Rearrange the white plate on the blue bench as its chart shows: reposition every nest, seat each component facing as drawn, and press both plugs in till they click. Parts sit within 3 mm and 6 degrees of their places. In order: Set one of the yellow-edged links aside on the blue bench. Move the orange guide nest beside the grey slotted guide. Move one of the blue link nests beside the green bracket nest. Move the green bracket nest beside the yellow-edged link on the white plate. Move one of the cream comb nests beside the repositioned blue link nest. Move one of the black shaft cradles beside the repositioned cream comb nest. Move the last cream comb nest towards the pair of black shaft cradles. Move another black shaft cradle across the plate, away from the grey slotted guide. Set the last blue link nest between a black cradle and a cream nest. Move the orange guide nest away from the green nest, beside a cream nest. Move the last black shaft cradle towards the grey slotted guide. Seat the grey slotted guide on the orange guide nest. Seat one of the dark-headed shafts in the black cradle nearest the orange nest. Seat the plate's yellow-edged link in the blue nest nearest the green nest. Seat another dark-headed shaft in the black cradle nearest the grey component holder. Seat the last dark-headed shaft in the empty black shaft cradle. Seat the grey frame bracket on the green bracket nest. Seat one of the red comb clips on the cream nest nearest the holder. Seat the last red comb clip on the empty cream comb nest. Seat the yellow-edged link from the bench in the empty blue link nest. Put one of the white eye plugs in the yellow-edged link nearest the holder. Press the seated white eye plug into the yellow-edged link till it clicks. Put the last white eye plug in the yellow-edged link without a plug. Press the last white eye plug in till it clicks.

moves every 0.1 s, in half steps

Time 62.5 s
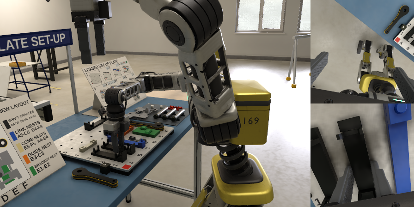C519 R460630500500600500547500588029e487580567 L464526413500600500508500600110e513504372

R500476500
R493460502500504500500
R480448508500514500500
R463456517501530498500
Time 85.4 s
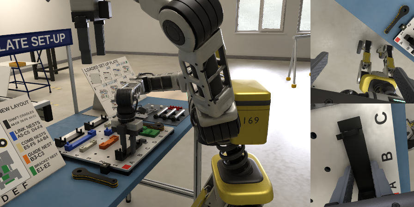C519 R470628492500600500588500453029e484580562 L464526413500600500508500600110e513504372

R500510500
hold
hold
R500502500500500500510
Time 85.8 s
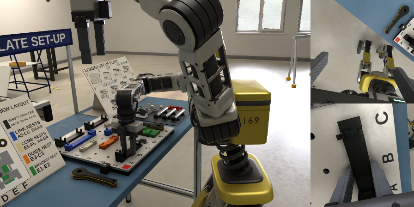C519 R470630492500600500588500452029e484581563 L464526413500600500508500600110e513504372

R500502500500500500509
hold
hold
R500492500
R500478500500498500500
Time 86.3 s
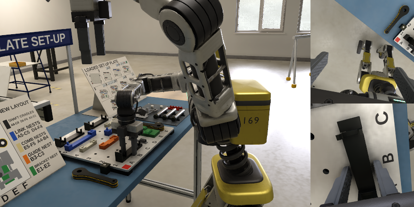C519 R470629492500600500588500452038e484581563 L464526413500600500508500600110e513504372

R500462506500490500500
R501448517500474500500
R503454530500456500485
R503474541500442500500
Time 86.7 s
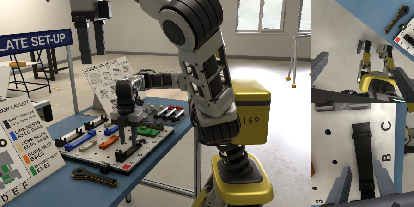C519 R470621494500600500593500465037e485576565 L464526413500600500508500600110e513504372

R503492547500434500500
R502498547500430500500
R503500547500428500500
R503502547502428501500
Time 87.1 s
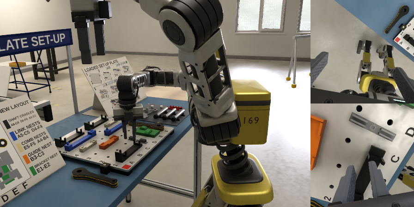C519 R471619505500600500598500519023e493574574 L464526413500600500508500600110e513504372

R503502547502430501500
R503500547501430498500
R503502547501430498500
R502508545500432500500
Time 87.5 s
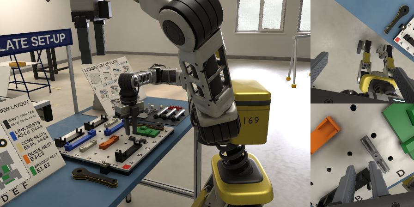C519 R472619514500600500580500560023e502574581 L464526413500600500508500600110e513504372

R502510539500444500500
R501510528500460500500
R501508515502478501500
R500504506502490501500
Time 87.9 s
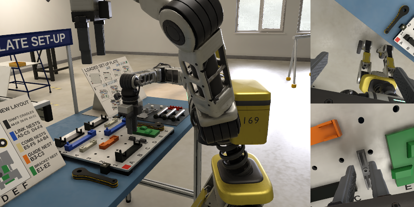C519 R472621522500600500552500585023e508574584 L464526413500600500508500600110e513504372

R499500502500498500500
hold
hold
R501514498
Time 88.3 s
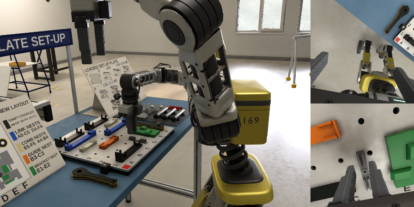C519 R472621522500600500551500586023e508574584 L464526413500600500508500600110e513504372

R500530500e501504498
R500534500
R500526500
R500516500
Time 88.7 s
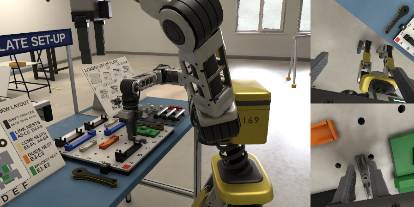C519 R472627522500600500551500586023e508575584 L464526413500600500508500600110e513504372

R500508500500500500477
hold
hold
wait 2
R500498500
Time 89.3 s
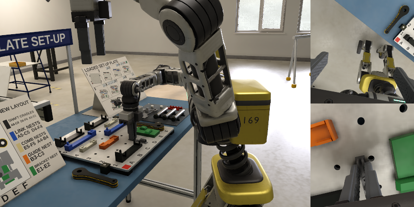C519 R472628522500600500551500586010e509576584 L464526413500600500508500600110e513504372

R500496500500502500500
R494482500500512500500
R488468498500526500500
R478456497500546500500
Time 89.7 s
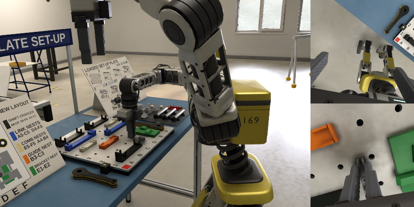C519 R471625522500600500559500581010e508574584 L464526413500600500508500600110e513504372

R469450498500562500500
R465464497500570500500
R465484497500572500500
R465498497500572500500
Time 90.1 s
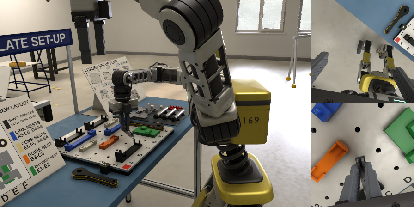C519 R465618521500600500587500549010e503573581 L464526413500600500508500600110e513504372

R465500497500572500500
R465500497500572500500e481496487
R465502497500572500500e480494485
R467510498499570502500
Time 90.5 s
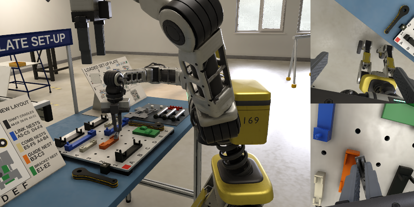C519 R458617521501600500600499498010e498572578 L464526413500600500508500600110e513504372

R470520496499566502500
R475522498500550500500
R484518499500532500500
R494510500502516501500
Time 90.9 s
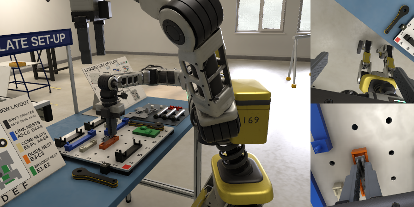C519 R451622520500600500589499455010e496574576 L464526413500600500508500600110e513504372

R498504499
hold
R500500500
hold
R502504501
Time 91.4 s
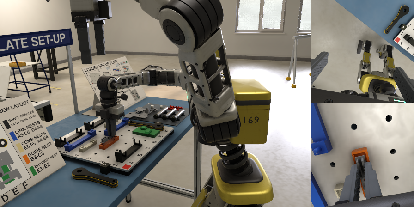C519 R451622520500600501588500453010e496575576 L464526413500600500508500600110e513504372

R501508498
R501512498
R500514500
R500512500
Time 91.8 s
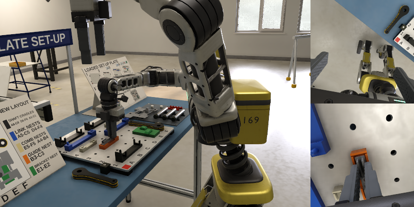C519 R451624520500600501588500453010e496576576 L464526413500600500508500600110e513504372

R500510500
hold
hold
R500502500500498500500
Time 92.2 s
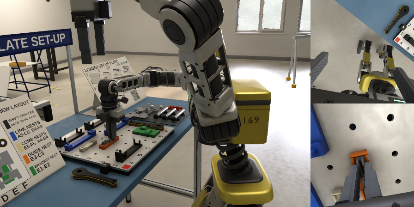C519 R451625520500600500588500453010e496576576 L464526413500600500508500600110e513504372

hold
hold
R499502502500500500510
R499502502500500500509
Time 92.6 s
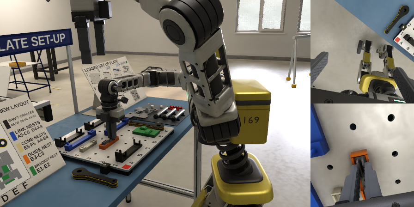C519 R451626520500600500589500454020e496576576 L464526413500600500508500600110e513504372

hold
R500500500
hold
R500498500
R500496500
R500488500
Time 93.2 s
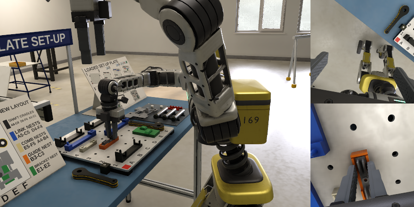C519 R451625520500600500589500454019e496576576 L464526413500600500508500600110e513504372

R504480501
R513478511
R527478526500500500511
R550486548
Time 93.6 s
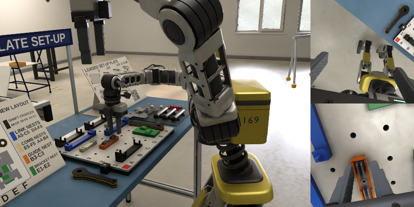C519 R454621522500600500589500454029e499574579 L464526413500600500508500600110e513504372

R567494566
R579500574
R581500575
R581500575
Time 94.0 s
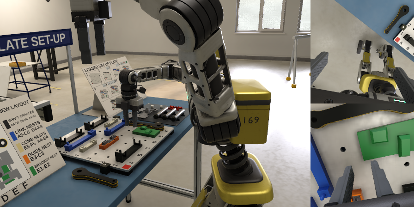C519 R472620540499600500589501454030e520571590 L464526413500600500508500600110e513504372

R580500577
R582502577
R580500577
R580500577
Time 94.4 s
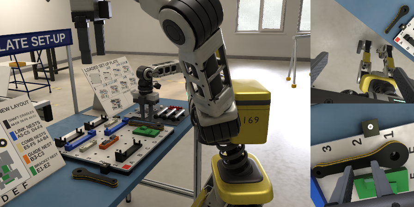C519 R489620556499600500589500454030e548564593 L464526413500600500508500600110e513504372

R580500577e630468475
R582500577e624472463
R581500575e612478454
R580500577
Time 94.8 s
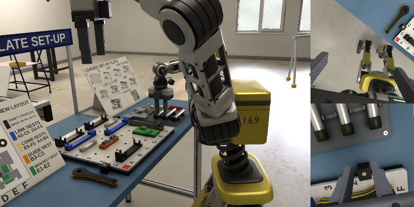C519 R506620572500600500589500454030e575558586 L464526413500600500508500600110e513504372

R580502577
R579510574
R573520568e555492455
R555522552e535500469
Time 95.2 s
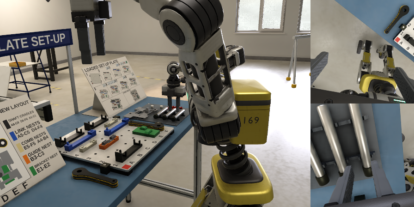C519 R521623586500600500589500454030e591554575 L464526413500600500508500600110e513504372

R536518533
R518510516
R504504506
hold
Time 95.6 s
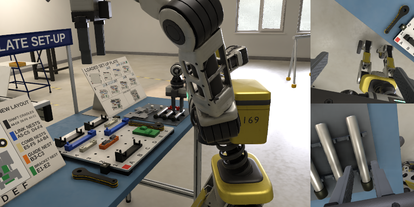C519 R526625590500600500589500454030e594554572 L464526413500600500508500600110e513504372

hold
R500516500
R501530498
R501534498500502500500
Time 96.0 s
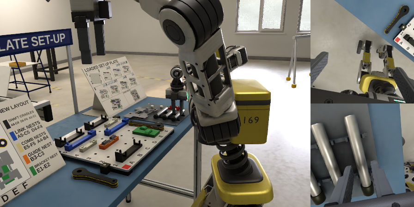C519 R526629590500600500589500453030e593554573 L464526413500600500508500600110e513504372

R500528500
R500518500
R500508500
hold
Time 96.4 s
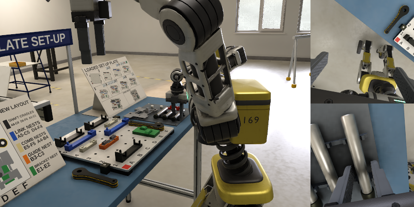C519 R526633590500600500588500453030e592555574 L464526413500600500508500600110e513504372

hold
R500500500500500500479
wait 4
R500498500
R500496500
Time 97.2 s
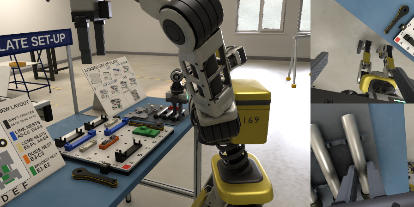C519 R526633590500600500588500453017e592555574 L464526413500600500508500600110e513504372

R498482499
R495464496e504498495
R482442479
R462428460
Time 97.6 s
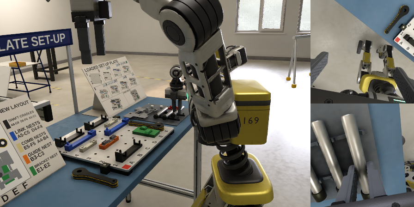C519 R524626589500600500588500453017e593554573 L464526413500600500508500600110e513504372

R442442439e465504531
R432468423e445514545
R429488416e430516553
R431496414e413520554
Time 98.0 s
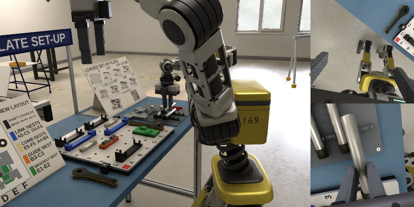C519 R511617573500600500588500453017e582556582 L464526413500600500508500600110e513504372

R434500413
R436500414
R439498411
R442498407
